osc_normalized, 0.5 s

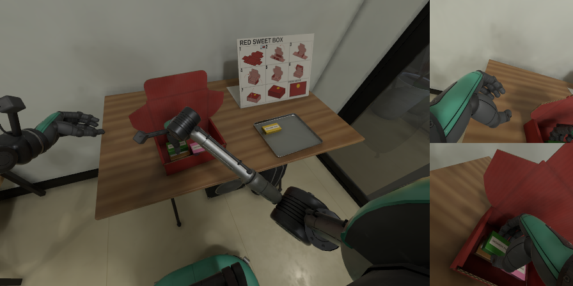R 542 -45 770, 1 0 -100, 100 9 1, 39, tips 15 17 124, 20 72 125, 3 71 126, -12 71 122, -27 68 109. L 591 162 873, 28 -76 -59, -93 -36 2, 36, tips 15 -21 124, 21 -72 125, 4 -72 125, -12 -73 122, -28 -75 109. Base. Head -20 41. Camera 153 -28 1245, 58 -25 -77, -33 -94 6

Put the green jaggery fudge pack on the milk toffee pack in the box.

[0.001, -0.002, -0.149, 0.000, 0.000, 0.000, 0.49, 0.000, 0.000, 0.000, 0.000, 0.000, 0.000, 0.000, 0.000, 0.000, 0.000, 0.000, 0.000, 0.000, 0.000, 0.000, 0.000, 0.000, 0.000, 0.000, 0.000, 0.000, 0.25, 0.000, 0.000, 0.000, 0.000, 0.000, 0.000, 0.000, 0.000, 0.000, 0.000, 0.000, 0.000, 0.000, 0.000, 0.000, 0.000, 0.000, 0.000, 0.000, 0.000]
